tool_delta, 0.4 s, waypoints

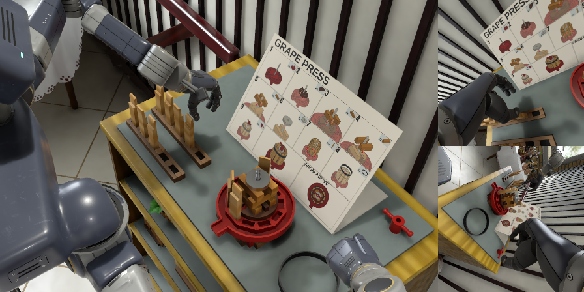R 253 905 500, 46 82 34, -59 0 81, 29, tips 15 16 125, 15 77 125, 6 43 74, -10 41 66, -21 39 60. L -36 960 968, 1 100 1, -69 1 -73, 34, tips 14 -22 124, 24 -71 126, 6 -71 125, -10 -40 65, -22 -40 59. Base. Camera 1143, 0 75 66, 100 0 0

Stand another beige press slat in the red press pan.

R500501500500500500501t500500500i500499500m500500499r500500499l500500500 L401502524499500523500t500500500i499500500m500500500r500500501l500500500 B500500500
